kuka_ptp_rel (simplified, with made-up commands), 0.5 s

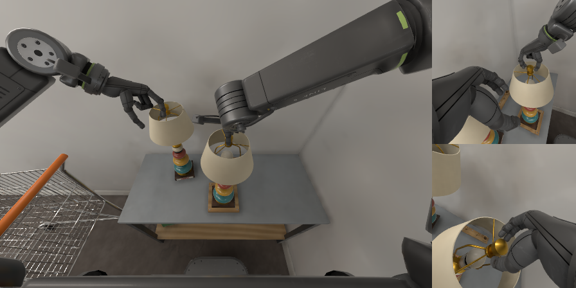R joints 137 17 -125 123 -97 64 -68, 453 -40 483, 0 0 -100, 98 -18 0, 34, tips 12 16 104, 20 62 105, 6 63 105, -8 34 53, -18 32 48. L joints 88 66 -63 113 118 -71 17, 430 166 575, -32 -36 -88, -75 67 -1, 47, tips 12 -9 105, 20 -69 105, 5 -69 105, -8 -34 55, -18 -32 50. Torso joints 878. Base. Head 0 48. Camera 133 2 807, 67 0 -74, 0 -100 0

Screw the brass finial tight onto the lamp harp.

R: PTP_REL {A1 -0.17, A2 2.26, A3 -0.06, A4 1.23, A5 -2.23, A6 -2.77, A7 -4.98}
R: GRIP(28.5)
R: SET_thumb({thumb_x 0.3, thumb_y 3.6, thumb_z 0.0})
R: SET_index({index_x 0.0, index_y -1.4, index_z 0.0})
R: SET_middle({middle_x -1.0, middle_y -2.1, middle_z 0.0})
R: SET_ring({ring_x 0.2, ring_y -0.4, ring_z 2.0})
R: SET_little({little_x 0.6, little_y 0.0, little_z 1.0})
L: GRIP(47.3)
